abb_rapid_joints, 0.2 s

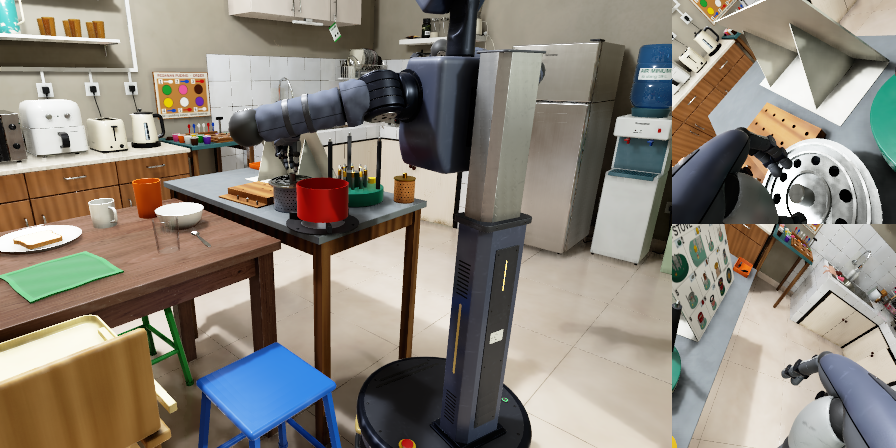R joints 109 61 -87 117 -104 82 -122, 516 -239 1133, 0 0 -100, 100 0 0, 95, tips 15 -8 124, 24 102 126, 7 101 125, -10 40 66, -22 39 60. L joints 63 59 -67 113 50 -70 52, 551 251 947, -1 0 -100, -100 5 1, 46, tips 15 -16 124, 24 -78 125, 6 -77 125, -10 -41 65, -21 -39 60. Torso joints 698. Base. Camera -848 843 1248, 83 -45 -32, -48 -88 0
T_ROB_R: MoveAbsJ [108.7,60.6,-87.4,117.5,-104.1,82.2,-122.3], vmax, fine, tool0;
T_ROB_R: g_MoveTo 94.5;
T_ROB_R: Set_thumb [14.6,-8.1,124.2];
T_ROB_R: Set_index [23.6,101.6,125.7];
T_ROB_R: Set_middle [6.7,101.2,125.3];
T_ROB_R: Set_ring [-10.0,40.0,65.8];
T_ROB_R: Set_little [-21.8,38.8,59.7];
T_ROB_L: MoveAbsJ [63.4,59.3,-67.5,113.3,49.5,-70.3,51.8], vmax, fine, tool0;
T_ROB_L: g_MoveTo 46.2;
T_ROB_L: Set_thumb [14.6,-15.9,124.2];
T_ROB_L: Set_index [24.1,-77.5,125.3];
T_ROB_L: Set_middle [6.2,-76.8,125.5];
T_ROB_L: Set_ring [-9.8,-40.7,65.5];
T_ROB_L: Set_little [-21.4,-38.9,59.6];
Set_torso [698.1];
Set_base [0.0,0.0,0.0];

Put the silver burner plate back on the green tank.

T_ROB_R: g_MoveTo 94.4;
T_ROB_R: Set_thumb [14.7,-8.1,124.4];
T_ROB_R: Set_index [23.5,101.5,125.7];
T_ROB_R: Set_middle [6.7,101.5,125.2];
T_ROB_R: Set_ring [-10.1,40.1,65.0];
T_ROB_R: Set_little [-21.3,39.2,59.3];
T_ROB_L: MoveAbsJ [61.2,59.1,-68.2,112.8,47.2,-68.3,52.6], vmax, fine, tool0;
T_ROB_L: g_MoveTo 39.1;
T_ROB_L: Set_thumb [14.6,-19.9,124.2];
T_ROB_L: Set_index [24.1,-72.5,125.3];
T_ROB_L: Set_middle [6.2,-71.8,125.5];
T_ROB_L: Set_ring [-9.8,-40.6,65.2];
T_ROB_L: Set_little [-20.8,-39.0,59.0];
